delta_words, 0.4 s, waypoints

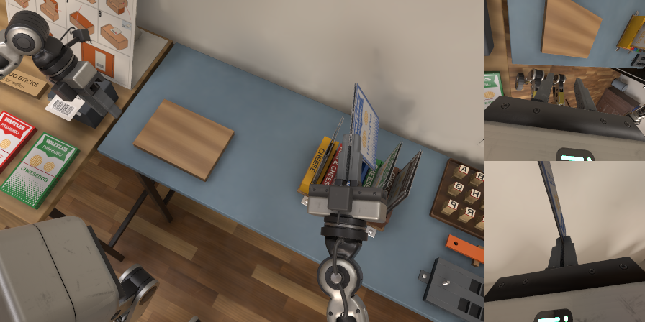R 174 567 287, 13 -24 96, -86 46 23, 4. L -286 725 445, 44 87 -23, 77 -50 -39, 40. Base. Camera 906, 0 91 41, 100 0 0

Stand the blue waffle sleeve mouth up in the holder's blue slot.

R right 58 down 64 away 10 tipnear 3 cw 11 tipleft 23 close 4 L right 0 B500500500
